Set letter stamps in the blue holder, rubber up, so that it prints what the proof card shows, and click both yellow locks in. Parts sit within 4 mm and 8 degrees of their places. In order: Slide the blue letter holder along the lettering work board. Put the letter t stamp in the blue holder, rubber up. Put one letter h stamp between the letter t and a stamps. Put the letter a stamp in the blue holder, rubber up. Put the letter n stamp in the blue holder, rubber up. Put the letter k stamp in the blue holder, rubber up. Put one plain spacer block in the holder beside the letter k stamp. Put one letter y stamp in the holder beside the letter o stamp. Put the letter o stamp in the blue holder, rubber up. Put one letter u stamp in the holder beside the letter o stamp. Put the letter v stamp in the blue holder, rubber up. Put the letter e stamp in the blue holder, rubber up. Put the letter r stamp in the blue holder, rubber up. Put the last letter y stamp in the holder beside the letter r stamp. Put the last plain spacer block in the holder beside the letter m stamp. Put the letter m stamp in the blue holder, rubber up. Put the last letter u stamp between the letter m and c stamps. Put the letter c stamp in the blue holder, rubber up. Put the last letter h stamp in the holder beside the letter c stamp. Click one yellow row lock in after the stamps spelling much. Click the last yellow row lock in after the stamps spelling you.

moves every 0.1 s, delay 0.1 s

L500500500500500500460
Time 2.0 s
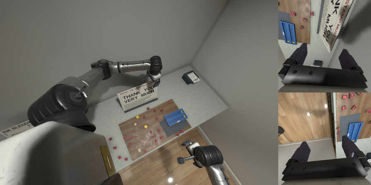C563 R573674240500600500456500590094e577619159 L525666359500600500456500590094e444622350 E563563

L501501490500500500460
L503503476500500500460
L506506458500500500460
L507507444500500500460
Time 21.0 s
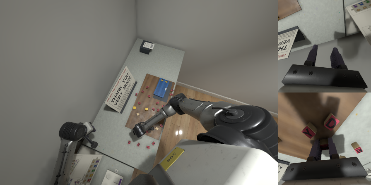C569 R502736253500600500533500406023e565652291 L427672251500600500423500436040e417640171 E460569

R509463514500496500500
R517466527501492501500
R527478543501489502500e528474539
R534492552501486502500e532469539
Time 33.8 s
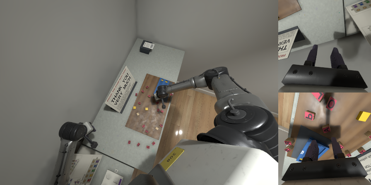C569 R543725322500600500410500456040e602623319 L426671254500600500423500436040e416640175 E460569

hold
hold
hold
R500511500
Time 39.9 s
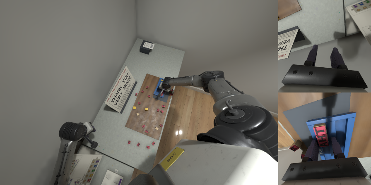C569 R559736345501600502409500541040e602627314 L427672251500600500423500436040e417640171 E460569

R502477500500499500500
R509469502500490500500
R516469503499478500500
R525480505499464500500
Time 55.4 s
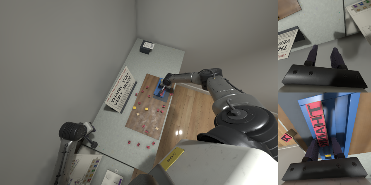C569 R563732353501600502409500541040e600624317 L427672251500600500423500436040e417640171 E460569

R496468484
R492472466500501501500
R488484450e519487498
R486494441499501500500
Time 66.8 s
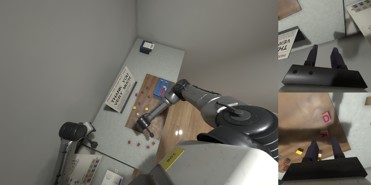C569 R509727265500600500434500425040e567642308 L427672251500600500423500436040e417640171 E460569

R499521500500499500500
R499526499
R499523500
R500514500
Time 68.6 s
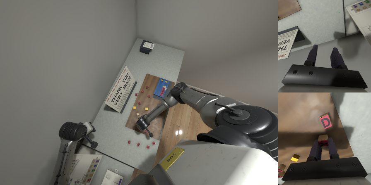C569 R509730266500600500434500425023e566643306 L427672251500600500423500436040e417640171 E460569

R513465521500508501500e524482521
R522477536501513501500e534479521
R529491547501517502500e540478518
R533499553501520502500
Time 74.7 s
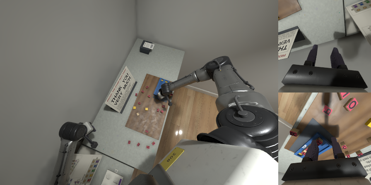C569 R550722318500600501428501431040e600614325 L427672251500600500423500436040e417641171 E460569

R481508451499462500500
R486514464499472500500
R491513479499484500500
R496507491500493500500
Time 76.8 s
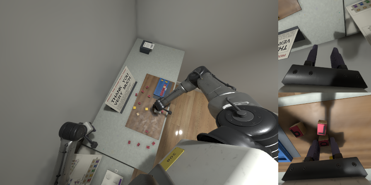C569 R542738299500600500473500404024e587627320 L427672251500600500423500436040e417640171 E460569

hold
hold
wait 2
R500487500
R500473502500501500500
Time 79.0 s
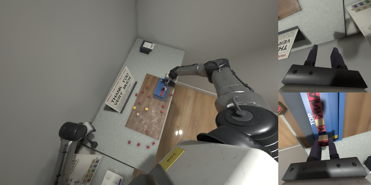C569 R569727368485599506410484541023e601616323 L427672251500600500423500436040e417640171 E460569

hold
hold
hold
hold
R500505498501500499500
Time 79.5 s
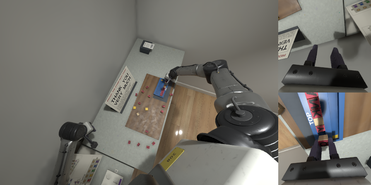C569 R569728368485599506410484541023e601616323 L427672251500600500423500436040e417640171 E460569

R499510497502500499500
R499512497502500499500
R500510499
R500507500
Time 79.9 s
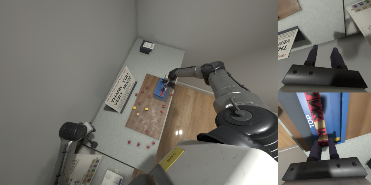C569 R569732367487599509410484540023e599619322 L427672251500600500423500436040e417640171 E460569

R500506500
R501504499
R502503499
R500503499498500497500
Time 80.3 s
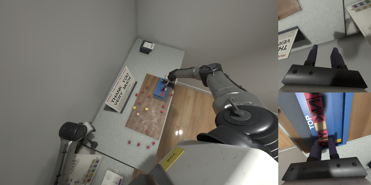C569 R570734367487599509410484540023e598621321 L427672251500600500423500436040e417640171 E460569

R499504499497500493500
R498505498496500490500
R498505499496500490500
R498503499497500494500
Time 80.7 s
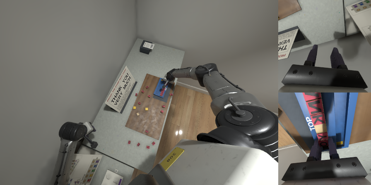C569 R569736366500600502409499541023e591623322 L427672251500600500423500436040e417640171 E460569

hold
R500501500
hold
hold
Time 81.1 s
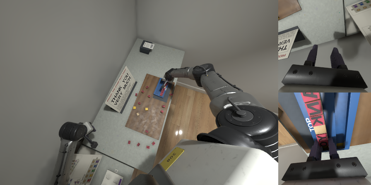C569 R569736366501600502409500541023e590623322 L427672251500600500423500436040e417640171 E460569

R500501500500500500517
hold
hold
hold
hold
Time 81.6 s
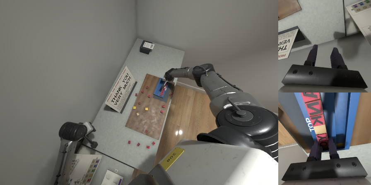C569 R569736366500600502409500541028e590624322 L427672251500600500423500436040e417640171 E460569

hold
R500497500
R500485500
R498472500500497500500
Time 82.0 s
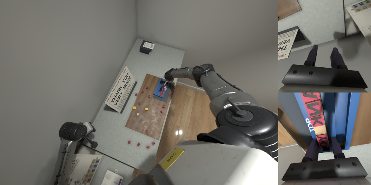C569 R569734366500600502409500541040e592621323 L427672251500600500423500436040e417640171 E460569

R489467496500484499500e518468514
R477472490500469499500e509473513
R466484485499455500500e497486509
R462494484498448499500e487497506
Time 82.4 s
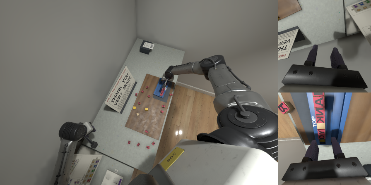C569 R562723363501600503401500511040e596611328 L427672251500600500423500436040e417640171 E460569

R459499483499445499500e480502506
R458500483499444500500e478503506
R460500484499444500500e477503505
R460500484499444499500e475503505
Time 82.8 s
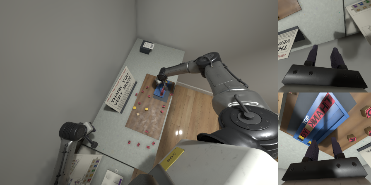C569 R545722356500600501423501436040e588612330 L427672251500600500423500436040e417641171 E460569

R459500484499444499500e473503505
R459500484499444500500e471503504
R460500484499444500500e470502503
R460500484499444500500e468502502
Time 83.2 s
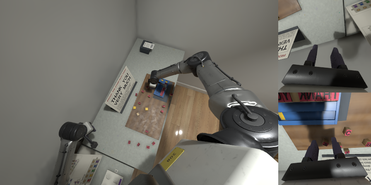C569 R528721352500600501495501400040e575612335 L426671254500600500423500436040e416639175 E460569

R460502484499445500500e467503501
R463505485499448500500e467505498
R470510488500458500500e470509494
R479515491500470500500e476511491
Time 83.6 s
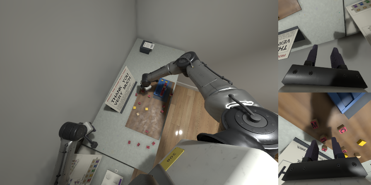C569 R510723346500600500570500429040e561614334 L426671254500600500423500436040e416640175 E460569

R490512495500484500500e486508494
hold
hold
hold
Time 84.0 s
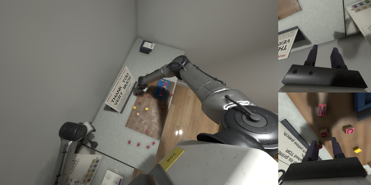C569 R508726344500600500580500440040e558617333 L426671254500600500423500436040e416640175 E460569

R500511499500500501500
R500521498500499501500
R500526497500499500500
R500523499
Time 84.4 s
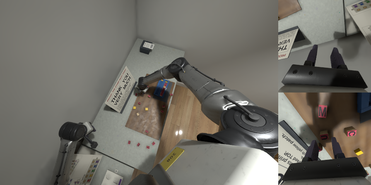C569 R508732344500600500580500440040e555622329 L426671254500600500423500436040e416640175 E460569

R500514500
hold
hold
hold
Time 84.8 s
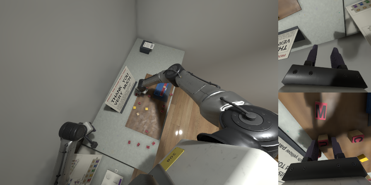C569 R508737344500600500580500441040e553625326 L426671254500600500423500436040e416640175 E460569

R501500500500500500460
hold
hold
hold
hold
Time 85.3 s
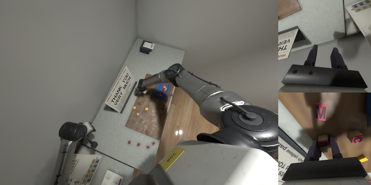C569 R508737344500600500581500441024e553625326 L426671254500600500423500436040e416640175 E460569

hold
hold
hold
R499485501
R501470501500502500500
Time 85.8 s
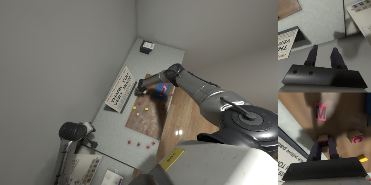C569 R508733344500600500580500440023e554623328 L426671254500600500423500436040e416640175 E460569

R510462507500514501500e525469523
R522465510500528501500
R533479515500542502500
R540493519500552503500
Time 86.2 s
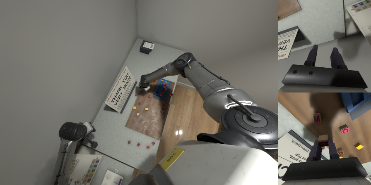C569 R516722345498600501554502416023e568613332 L427672251500600500423500436040e417640171 E460569

R543500520499557504500e539498498
R543500521499557504500e535496497
R543500522498557504500e532496496
R543501521498557504500e530498495
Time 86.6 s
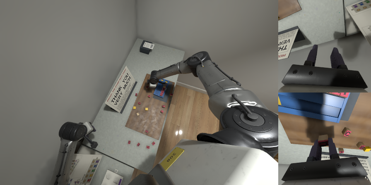C569 R537722355493600503464500407023e583612331 L427672251500600500423500436040e417640171 E460569

R543500521498557504500e529498494
R543500520497557505500e528498493
R543500521496557505500e524498493
R543501521495557505500e520499493
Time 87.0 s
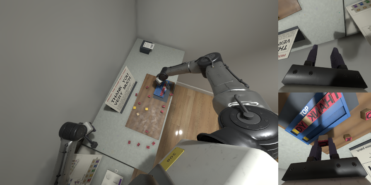C569 R553722362490599504411493455023e595611328 L427672251500600500423500436040e417641171 E460569

R541502521495556505500
R539504519495552505500
R531511515496541505500
R522516510498529503500
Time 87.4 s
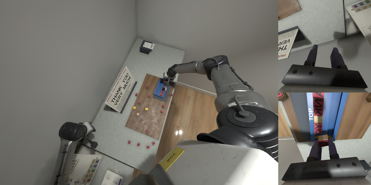C569 R569724371486599506405485528023e600614325 L427672251500600500423500436040e417640171 E460569

R510513504499515501500
R503505502
R501500501500500500500
hold
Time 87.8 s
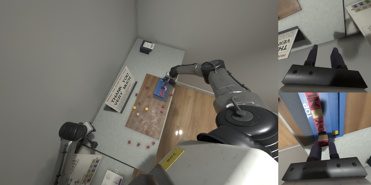C569 R572728372486599507410484540023e599617323 L427672251500600500423500436040e417640171 E460569

R499501499
R499505500501500500500
R499509499502501499500
R499511499
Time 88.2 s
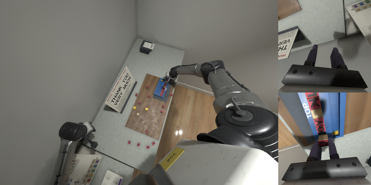C569 R571730371487599508410484541023e598619323 L427672251500600500423500436040e417640171 E460569

R499510499
R500508499
R501506499
R501504500
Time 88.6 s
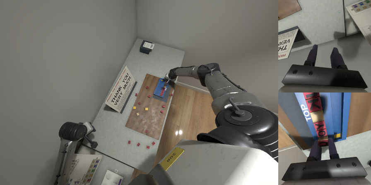C569 R571733371487599508410484541023e595622321 L427672251500600500423500436040e417640171 E460569

R501502499
R500503499499500497500
R500505499497500493500
R498505499495500490500
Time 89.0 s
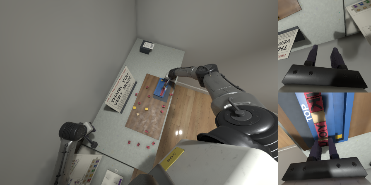C569 R571735371493600506409491541023e592624321 L427672251500600500423500436040e417640171 E460569

R498505499495500490500
R498503499497500493500
hold
hold
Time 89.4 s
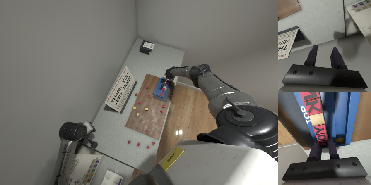C569 R571736370501600502409501541023e586625322 L427672251500600500423500436040e417640171 E460569

R500501500500500501517
hold
hold
hold
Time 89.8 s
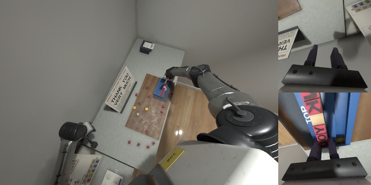C569 R571736370501600502409500541028e586625322 L427672251500600500423500436040e417640171 E460569

hold
hold
R500497500
R499484500e514480511
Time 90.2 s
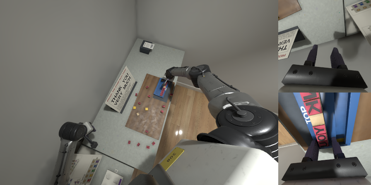C569 R571736370501600502409500541040e586625322 L427672251500600500423500436040e417640171 E460569

R499471497
R495467483500499499500
R489472463500497500500
R482484447500496500500
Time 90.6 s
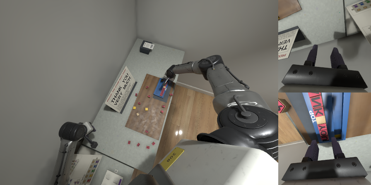C569 R567723360501600503408500539040e598610328 L427672251500600500423500436040e417640171 E460569

R480494439499497500500
R477500435499497500500
R478501435499496500500
R478500436500496500500e501508495
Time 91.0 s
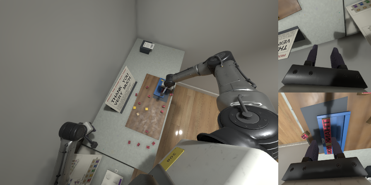C569 R559722340501600502406500535040e603607330 L426671254500600500423500436040e416640175 E460569

R478500437500496500500e498511495
R477500437499496501500e495516493
R478501436499496501500e493520491
R478500437499496500500e490523490
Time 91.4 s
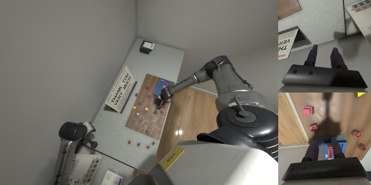C569 R550722310500600501404500529040e602614324 L427671251500600500423500436040e417640171 E460569

R478501437499496500500e486526489
R478500437500496500500e483528487
R478500436500496500500e480530484
R478500436499496500500e478532481
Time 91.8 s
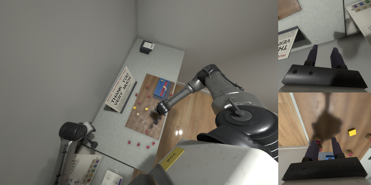C569 R541722283500600501403500523040e595626318 L427672251500600500423500436040e417640171 E460569

R478500436499497500500e476533478
R479500437500497500500e474534475
R478500437500496500500e471533472
R478500437500496500500e470532468
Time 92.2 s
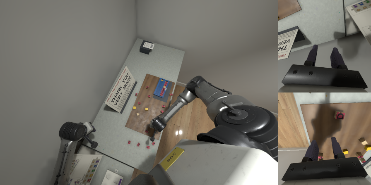C569 R532722256500600501402500518040e584640308 L427672251500600500423500436040e417641171 E460569

R478500437499496500500e469531464
R479503438499496500500e469529461
R480508443500496500500e471525460
R485515457500497500500e477518465
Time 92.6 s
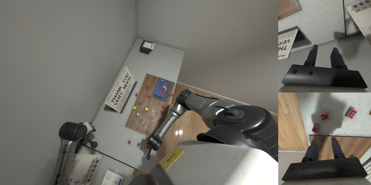C569 R522723233500600500401500513040e570652294 L426671254500600500423500436040e416640175 E460569

R491520473e485511475
R497514489
R499505497
hold
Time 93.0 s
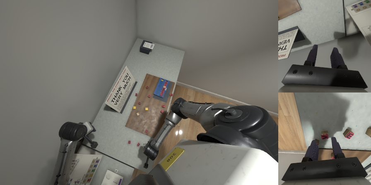C569 R521729223500600500401500511040e567655284 L427672251500600500423500436040e417640171 E460569

hold
R500511500
R499522500500500501500
R499525499
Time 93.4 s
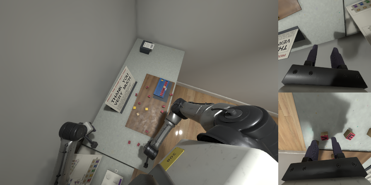C569 R520734223500600500401500511040e567656282 L427672251500600500423500436040e417640171 E460569

R499522500e495502493
R500514501
hold
hold
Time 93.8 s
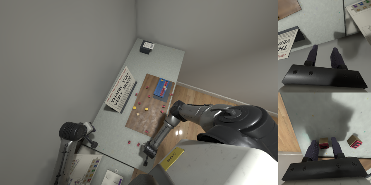C569 R520740223500600500401500511040e565657280 L427672251500600500423500436040e417640171 E460569

hold
R500500500499500500460
hold
hold
hold
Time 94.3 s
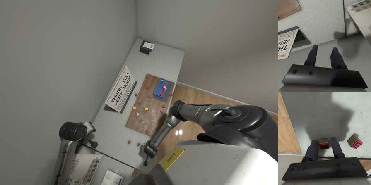C569 R520740223500600499401500511037e565657281 L427672251500600500423500436040e417640171 E460569

hold
hold
hold
hold
R500485500
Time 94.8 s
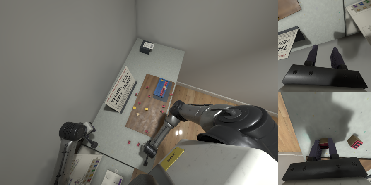C569 R520740223500600499401500511023e565657281 L427672251500600500423500436040e417640171 E460569

R500470501
R502460510500501499500e508492521
R505460523500502499500e510488529
R508472542500503498500e517482537
